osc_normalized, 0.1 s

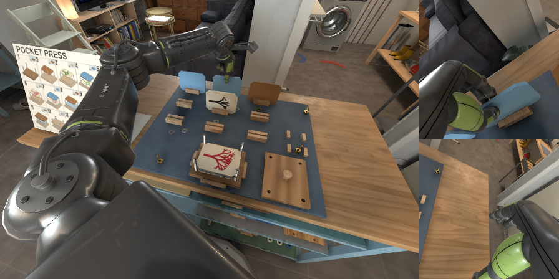R 458 -158 296, 0 0 -100, 100 0 0, 96, tips 15 -12 123, 21 106 124, 4 106 125, -13 107 122, -28 104 102. L 651 389 101, 0 0 -100, -93 -38 0, 1, tips 15 -38 124, 24 -54 125, 6 -53 125, -10 -40 64, -21 -39 57. Base. Head 38 50. Camera 84 48 482, 50 39 -77, 61 -79 0

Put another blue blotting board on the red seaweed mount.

[0.000, 0.000, 0.000, 0.000, 0.000, 0.000, -1.00, 0.000, 0.000, 0.000, 0.000, 0.000, 0.000, 0.000, 0.000, 0.000, 0.000, 0.000, 0.000, 0.000, 0.000, 0.000, 0.001, 0.000, 0.107, 0.000, 0.000, 0.000, 1.00, 0.000, 0.000, 0.000, -0.006, 0.003, 0.000, 0.000, 0.000, 0.000, 0.000, 0.000, 0.000, 0.000, 0.000, 0.000, 0.000, 0.000, 0.000, 0.000, 0.000]
